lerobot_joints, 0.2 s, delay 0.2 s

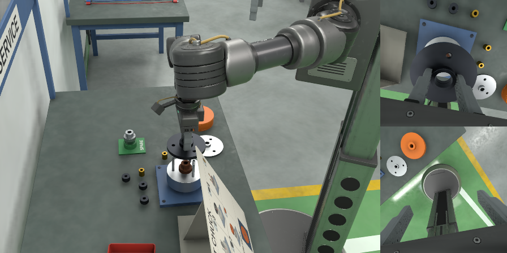R joints 116 14 -71 143 -83 35 -135, 300 -100 410, 0 0 -100, 0 -100 0, 110. L joints 98 55 -115 128 -72 -8 6, 393 348 177, 0 0 -100, 42 -91 0, 40. Torso joints 891. Base. Camera 130 1256 957, 21 -76 -61, -96 -29 3
{"right_j1.pos": 115.7, "right_j2.pos": 14.1, "right_j3.pos": -71.1, "right_j4.pos": 142.8, "right_j5.pos": -83.2, "right_j6.pos": 34.5, "right_j7.pos": -134.9, "right_grip.pos": 100, "left_j1.pos": 97.9, "left_j2.pos": 54.6, "left_j3.pos": -115.4, "left_j4.pos": 127.9, "left_j5.pos": -72.1, "left_j6.pos": -7.6, "left_j7.pos": 6.1, "left_grip.pos": 36, "t1.pos": 891.4, "forward.pos": 0.0, "left.pos": 0.0, "turn_left.pos": 0.0}

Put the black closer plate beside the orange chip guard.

{"right_j1.pos": 116.1, "right_j2.pos": 14.1, "right_j3.pos": -70.8, "right_j4.pos": 142.8, "right_j5.pos": -83.0, "right_j6.pos": 35.0, "right_j7.pos": -134.7, "right_grip.pos": 100, "left_j1.pos": 98.0, "left_j2.pos": 40.9, "left_j3.pos": -113.5, "left_j4.pos": 120.8, "left_j5.pos": -71.1, "left_j6.pos": -3.9, "left_j7.pos": 13.0, "left_grip.pos": 27, "t1.pos": 888.9, "forward.pos": 0.0, "left.pos": 0.0, "turn_left.pos": 0.0}
